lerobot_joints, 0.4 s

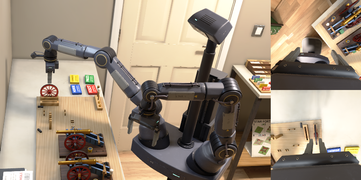R joints 78 35 1 38 -5 88 -33, 165 -781 139, 0 0 -100, -70 -71 0, 19. L joints -49 31 0 78 -13 86 51, 372 -65 251, 0 0 -100, 0 -100 0, 110. Torso joints 477. Base. Camera 1512 482 1208, -76 -41 -50, -54 83 14
{"right_j1.pos": 78.2, "right_j2.pos": 34.6, "right_j3.pos": 1.2, "right_j4.pos": 37.6, "right_j5.pos": -5.0, "right_j6.pos": 88.0, "right_j7.pos": -33.2, "right_grip.pos": 17, "left_j1.pos": -48.7, "left_j2.pos": 30.8, "left_j3.pos": -0.4, "left_j4.pos": 78.2, "left_j5.pos": -12.9, "left_j6.pos": 86.4, "left_j7.pos": 50.9, "left_grip.pos": 100, "t1.pos": 476.7, "forward.pos": 0.0, "left.pos": 0.0, "turn_left.pos": 0.0}

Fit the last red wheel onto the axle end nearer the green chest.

{"right_j1.pos": 78.4, "right_j2.pos": 35.4, "right_j3.pos": 0.9, "right_j4.pos": 42.4, "right_j5.pos": -5.0, "right_j6.pos": 82.4, "right_j7.pos": -33.1, "right_grip.pos": 20, "left_j1.pos": -48.7, "left_j2.pos": 30.8, "left_j3.pos": -0.4, "left_j4.pos": 78.2, "left_j5.pos": -12.9, "left_j6.pos": 86.4, "left_j7.pos": 50.9, "left_grip.pos": 100, "t1.pos": 476.7, "forward.pos": 0.0, "left.pos": 0.0, "turn_left.pos": 0.0}
